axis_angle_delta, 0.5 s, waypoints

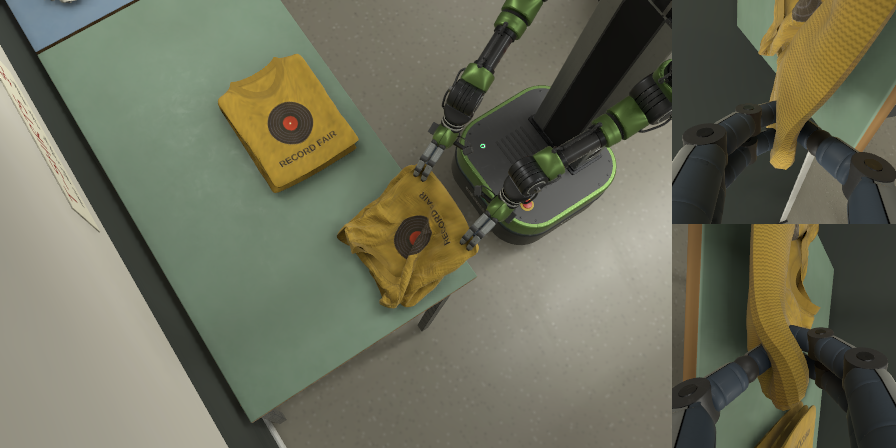R 594 6 902, 83 36 -42, 39 17 91, 6, tips 0 -13 144, 12 8 147, -12 12 147. L 599 227 904, 89 19 -42, -41 -9 -91, 4, tips 0 13 147, 12 -8 148, -12 -10 148. Base. Camera 1145 485 2715, -15 -26 -96, -84 54 -1

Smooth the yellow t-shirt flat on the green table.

right position: 2.1 0.0 6.4; rotation: -0.12 -0.98 -0.16 0.4; gripper: 0.0; thumb: 0.0 2.1 -1.1; index: 0.0 -2.0 -1.0; middle: 0.0 -1.8 -0.9
left position: 1.9 0.1 6.3; rotation: 0.58 -0.81 0.10 0.4; gripper: 0.0; thumb: 0.0 -1.6 -0.6; index: 0.0 1.3 -0.6; middle: 0.0 1.1 -0.4
base: 0.0 0.0 0.0
